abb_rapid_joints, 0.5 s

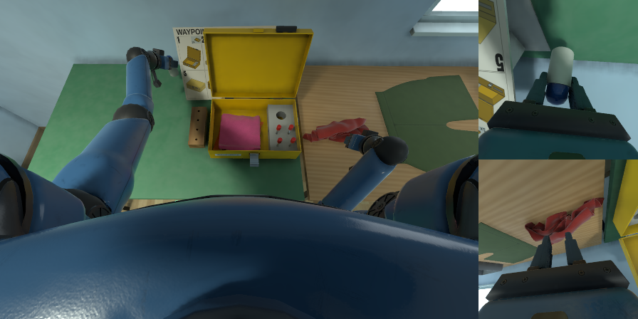R joints 40 -8 134 12 -94 -18, 401 -421 154, 53 -16 -83, 30 95 0, 28. L joints 14 49 37 29 -48 -42, 827 324 122, 69 -19 -70, 26 96 -1, 43. Torso joints 663. Base. Head 0 69. Camera 86 0 783, 36 0 -93, 0 -100 0
T_ROB_R: MoveAbsJ [39.9,-8.2,134.3,12.4,-94.3,-18.2], vmax, fine, tool0;
T_ROB_R: g_MoveTo 28.3;
T_ROB_L: MoveAbsJ [14.4,49.0,36.9,28.9,-48.1,-41.7], vmax, fine, tool0;
T_ROB_L: g_MoveTo 43.2;
Set_torso [663.3];
Set_base [0.0,0.0,0.0];
Set_head [0.1,68.8];

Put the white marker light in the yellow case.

T_ROB_R: MoveAbsJ [39.9,-8.8,133.1,12.4,-92.5,-18.5], vmax, fine, tool0;
T_ROB_L: MoveAbsJ [14.4,49.9,33.7,30.1,-46.1,-43.3], vmax, fine, tool0;
T_ROB_L: g_MoveTo 34.7;
Set_torso [714.3];
Set_base [0.0,0.1,0.0];
